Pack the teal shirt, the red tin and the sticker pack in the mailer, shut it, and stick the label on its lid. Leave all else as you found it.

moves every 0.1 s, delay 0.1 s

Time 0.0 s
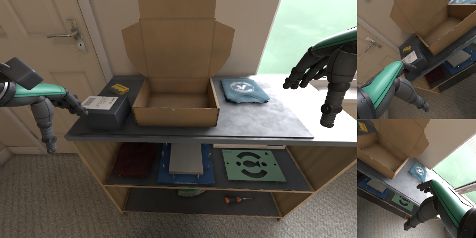C540 R556541315500600500506500600096t515488623i521606624m504606625r487607622l472604602e619530251 L433561318501600500495500400096t515512623i521394624m504394625r488393622l472396602e378563250

hold
B501500500
B505501499
R500500500 L500500500 B511503499
B517505498
B522506497
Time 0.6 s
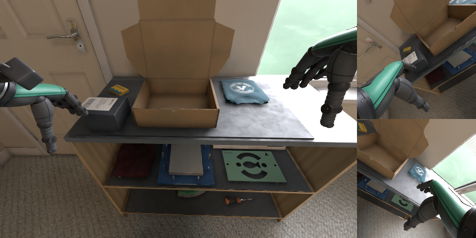C540 R556540315500600501506499600096t515488623i521606624m504606625r487607622l472604602e619530252 L433561318501600500495500400096t515512623i521394624m504394625r488393622l472396602e377563252

B527507496
B532509496
B535510496
B538511496
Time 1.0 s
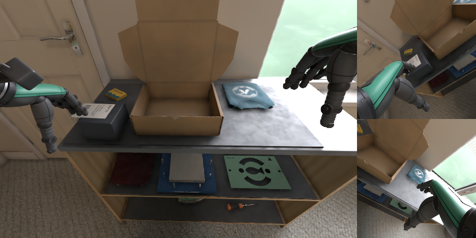C540 R556541315499600500506500600096t515488623i521606624m504606625r487607622l472604602e619530251 L433561318501600500495500400096t515512623i521394624m504394625r488393622l472396602e377563251

B541511495
B544511494
B545512494
B545512495
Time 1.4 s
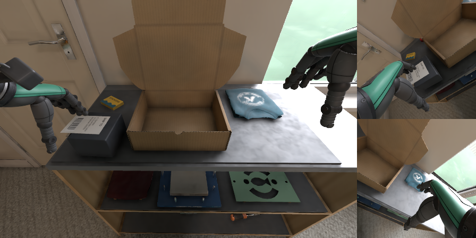C540 R556540315500600500506500600096t515488623i521606624m504606625r487607622l472604602e619530251 L433561318501600500495500400096t515512623i521394624m504394625r488393622l472396602e378563251

B544512495
B543511495
B541511495
B538510495
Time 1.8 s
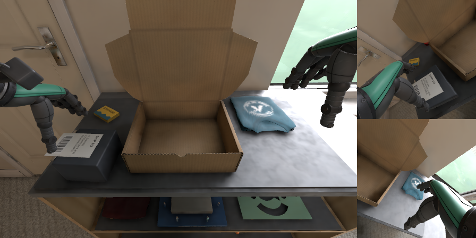C540 R556541315500600500506500600096t515488623i521606624m504606625r487607622l472604602e619530252 L433561318501600500495500400096t515512623i521394624m504394625r488393622l472396602e377563253

B535510496
B531509496
B526507497
B521505497
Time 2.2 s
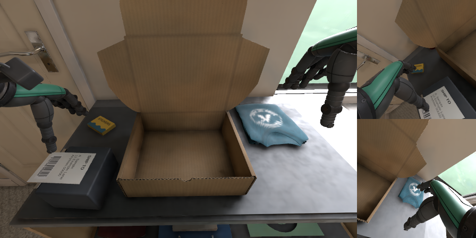C540 R556541315500600500506500600096t515488623i521606624m504606625r487607622l472604602e619530250 L433561318501600500495500400096t515512623i521394624m504394625r488393622l472396602e378563250

B516504498
B510503499
hold
hold
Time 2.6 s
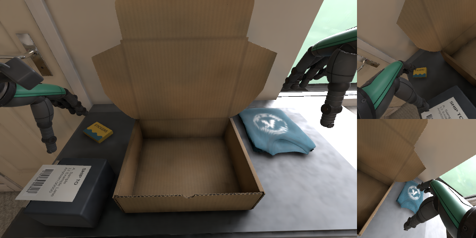C540 R556541315499600500506500600096t515488623i521606624m504606625r487607622l472604602e619530250 L433561318501600500495500400096t515512623i521394624m504394625r488393622l472396602e378563250

hold
hold
hold
hold
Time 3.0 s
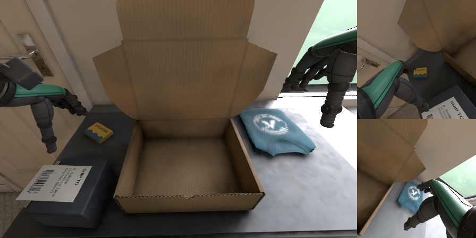C540 R556541315499600500506500600096t515488623i521606624m504606625r487607622l472604602e619530251 L433561318501600500495500400096t515512623i521394624m504394625r488393622l472396602e378563251

hold
hold
R504504504499500501500 L498501504500504499500t500496501i500505501m500505500r500505500l500503502e497495495
R508509508499499502500 L496502510499509499500e494491493
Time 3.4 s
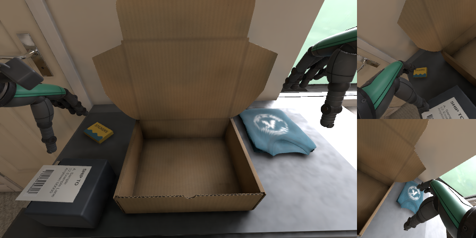C540 R556541315500600500506500600096t515488623i521606624m504606625r487607622l472604602e619530251 L433561318501600500495500400096t515512623i521394624m504394625r488393622l472396602e378563250

R513514513498499503500 L495503516499514498500t500496501i500505501m500505500r500505500l500503502e496494496
R516517517497498503500 L494503519499517497500t500495501m500501500r500503500l500502501
R519521520497498504500 L494504521499519497500t500488502i500505501m500502500l500502501
R520522521497498504500 L493504521498519497500t500497501i500501500m500501500
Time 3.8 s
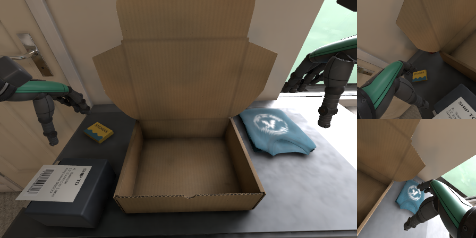C540 R560546320496600497504503600096t515488623i521606624m504606625r487607622l472604602e621533248 L431562323503600498477499403092t515507624i521401626m504399625r488399622l472400604e376561249

R520522521497499504500 L494504520498519497500t500503499i500499499m500501500
R519522522497499504500 L493503520499519497500
R518523523497498504500 L493504521499519497500
R516523524497498504500 L493504521498518497500i500499500
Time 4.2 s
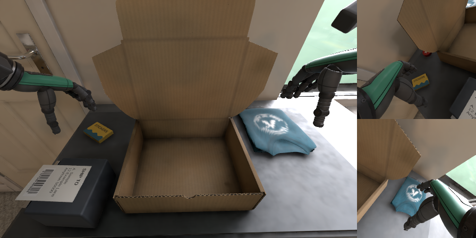C540 R568554328491599492502508600096t515488623i521606624m504606625r487607622l472604602e621535246 L429564331506600494452498412089t515505625i521401625m504400625r488400622l472401605e379563254

R513522526498498504500 L494505521498518497500
R510521528498499504500 L496505521499519497500
R507520529498499503500 L497506521499519497500
R504518530498499503500 L499506522499519497500
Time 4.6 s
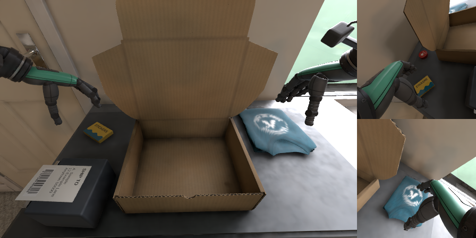C540 R573563337486598488499512599096t515488623i521606624m504606625r487607622l472604602e620539249 L427566339508599490433498426091t515506624i521400625m504400625r488400622l472401605e384564263

R500517531498499502500e488504523 L501506523498519498500
R496516532499499502500e486503525 L505507523498519498500
R494515532499499502500 L510509523499519498500
R494516532 L515512524499518497500
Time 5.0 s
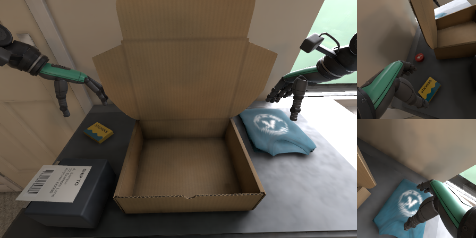C540 R574571351482597484496516599096t515488623i521606624m504606625r487607622l472604602e615541259 L427569349509598484414500450091t515506624i521400625m504400625r488400622l472401605e392561275

R495516528500500501500 L525514526499518497500
R496517523500500501500 L534517527499517498500
R497516515 L542518525499515499500
R499513509 L545517522500512499500
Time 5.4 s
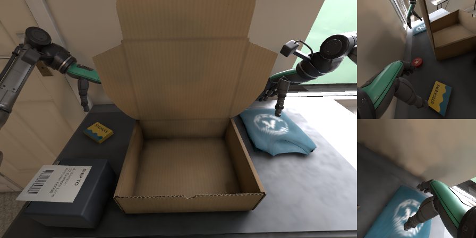C540 R572578362480596482495517598096t515488623i521606624m504606625r487607622l472604602e608543268 L436574359509598480404503474091t515506624i521400625m504400625r488400622l472401605e406556288

R500507504 L546514516500508499500
L544510509500505500500
L538507504
L530504502501500500500
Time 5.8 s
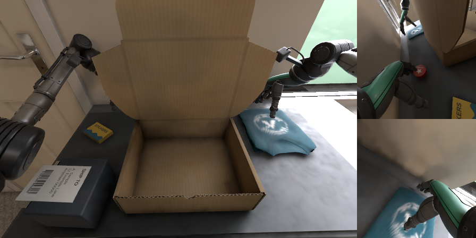C540 R571582365480596482495517598096t515488623i521606624m504606625r487607622l472604602e606545270 L455580366507597477401504487091t515506624i521400625m504400625r488400622l472401605e422551296

L517502501
hold
L500500499
hold
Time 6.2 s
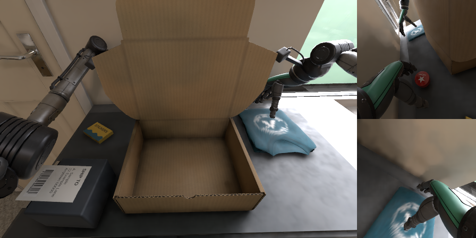C540 R571582365480596483495517598096t515488623i521606624m504606625r487607622l472604602e606545270 L463582367507597478401504487091t515506624i521400625m504400625r488400622l472401605e426552297

hold
hold
R500505500 L509506498500501500500t500494500i500506500m500505500r500505500l500502501
R500512501500501500500 L517513496500502500500l501506503
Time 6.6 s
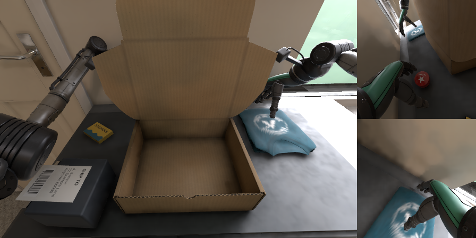C540 R571582365480596483495517598096t515488623i521606624m504606625r487607622l472604602e607545270 L463582366507597478401504487090t515506624i521401625m504400625r488401622l472401605e425552297

R501516502 L521518496500502500500t500494500i500505500m500505500r500505500l501507503
R501514502500502500500 L518518497t500496500i500504500m500505500r500505500l500502501
R500508501 L511518497500501500500t500495500m500501500l500502501
L504517498t500484500i500509500m500504500
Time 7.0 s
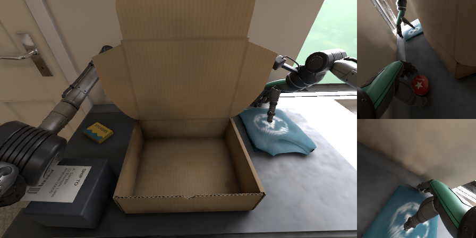C540 R571587366479596483497517598096t515488623i521606624m504606625r487607622l472604602e606547270 L470589365507597478401505489075t515498624i521409625m504408625r488408622l472406607e428556296

L500511499t500499500i500501500m500502500
Lt499503500
Lt499504500m500502500
Lt499504500
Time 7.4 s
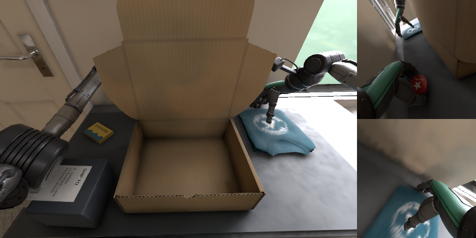C540 R571588366479596483497517599096t515488623i521606624m504606625r487607622l472604602e606547270 L471591365507597479401505489069t515494624i521411625m504409625r488409622l473408608e429558296

Lt499504500
Lt499504500
hold
R499499501 Lt499505500m499500501
R499499502
hold
Lt499504499
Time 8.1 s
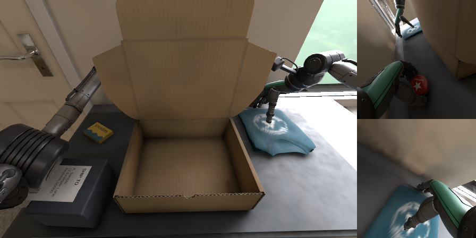C540 R571587366479596483497517599096t515488623i521606624m504606625r487607622l472604602e606547270 L471591365507597479401504490071t515496625i521410625m504410625r488409622l473408608e428558296

hold
hold
L498503500t500496500i500506500m500506500r500506500l500505501
L498500500t500489500i500512500m500511500r500511500l500511501
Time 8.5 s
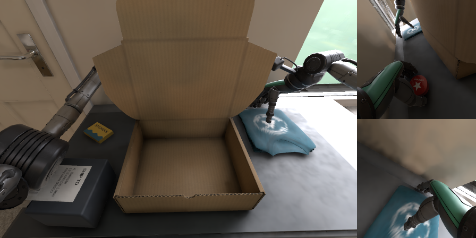C540 R571587366479596483497517599096t515488623i521606624m504606625r487607622l472604602e606547270 L471591365507597479401505490073t515498624i521410625m504410625r488409622l473408608e428558296

Lt500487500i500512500m500512500r500512500l500513500
L499500500t500487500i500505500m500511500r500506500l500504500
Lt500501500i500499500m500505500r500505500l500503500
Lt500501500i500501500m500499500r500504500l500502500
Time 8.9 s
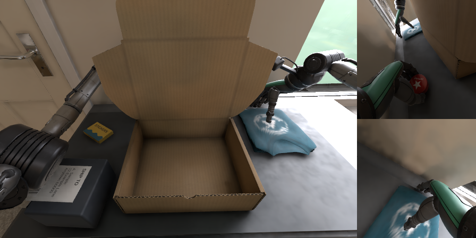C540 R571587366479596483497517599096t515488623i521606624m504606625r487607622l472604602e606547270 L471591365507597478401505489053t515488624i521420625m504420625r488421622l473421609e428558296

Lt501484498i500510499m500504499r500504500l500504500
Lt502466493i499518497m500508498l500502500
Lt504456487i499524495m500512497
hold
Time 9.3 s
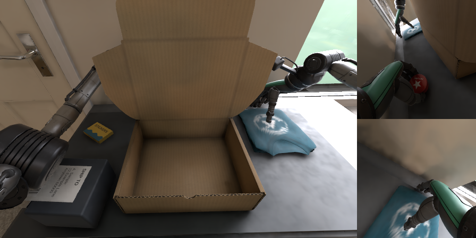C540 R571587366479596483497517599096t515488623i521606624m504606625r487607622l472604602e606547270 L471591365507597478401505489051t515486624i521420625m504421625r488425622l473424609e428558296

Lt504457486i500527494m501515497r500504500l500502500
Lt504459487
Lt503462489i499526495m501514497l500502500
Lt503466491i498522496m500513497r499500500
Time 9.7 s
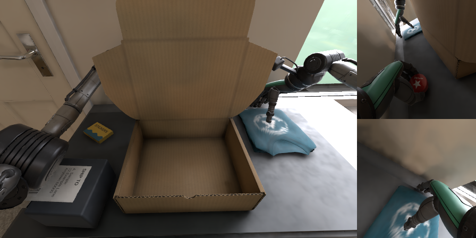C540 R571587366479596483497517599096t515488623i521606624m504606625r487607622l472604602e606547270 L471591365507597478401505489050t515485624i522420626m504421625r488428622l473425609e428558296

Lt502470493i499519497m500512498
Lt502474494i499517497m500511498r500499500
Lt502476495i499516497m500510498
R500500494 L498494500t503468492i499522496m500512498r500501500
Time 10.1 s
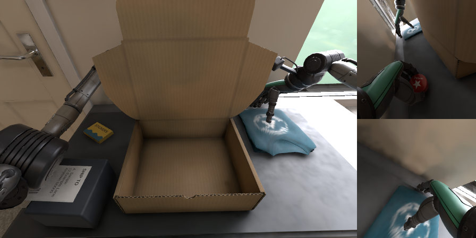C540 R571587366479596483497517599096t515488623i521606624m504606625r487607622l472604602e606547270 L471591365507597478401505489050t515485624i521420626m504421625r487428622l473426609e428558296

R500500485 L495483501t503462489i499525495m501514497r500501500
R501500473 L485475501500499500500t503459487i500526494
R501499463e522495471 L469477499500498500500m501514496
R501500456 L455484498500496500500t503460488i499526494e473495495
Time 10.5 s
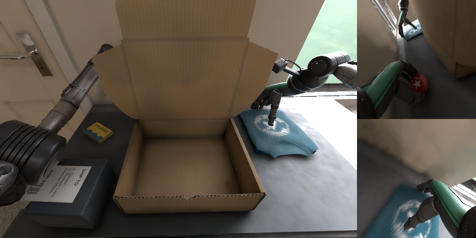C540 R571588362480596483497517599096t515488623i521606624m504607625r487607622l472604602e610547265 L470587365507597478401505489050t515485624i521420626m504421626r487428622l473426609e427555296

R500499454 L448491497500494500500e469499491
R500500453499499501500 L449496495500490500500t504461489i499525495e467505487
R500500453 L455498493500486500500t503463490i499524495m500513497e466512482
R501500452 L463498492500483500500
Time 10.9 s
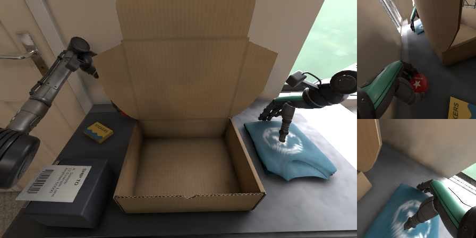C540 R571587345480597484498516599096t515488623i521606624m504607625r487607622l472604602e619544251 L452581364508597479402504483050t515485624i521420625m504421625r487428622l473426609e416555293

R501500452 L471499491500482500500t503465491i499523495
R501499453 L478499492500482500500t503466491i499522495m501512497
R500500454 L482500491500482500500
R500500458 L484499491500482499500i499522496
